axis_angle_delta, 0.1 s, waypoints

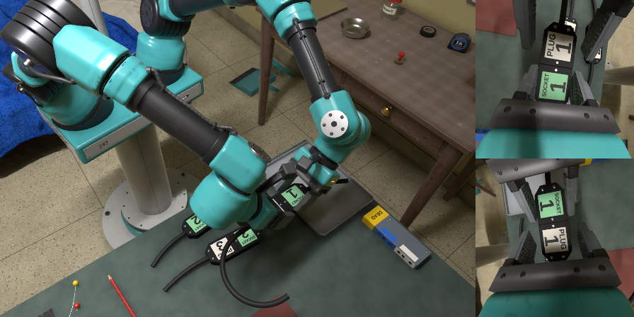R 721 -39 954, 10 68 -73, 99 -15 -1, 73. L 728 17 940, -10 -68 -72, -99 14 0, 55. Camera 973 -386 1621, -46 44 -77, 69 72 0

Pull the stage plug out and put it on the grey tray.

right position: 0.1 0.5 -1.2; rotation: 0.94 -0.29 -0.16 0.5
left position: 0.0 0.0 0.0; rotation: -0.91 -0.11 -0.40 0.2; gripper: 4.5
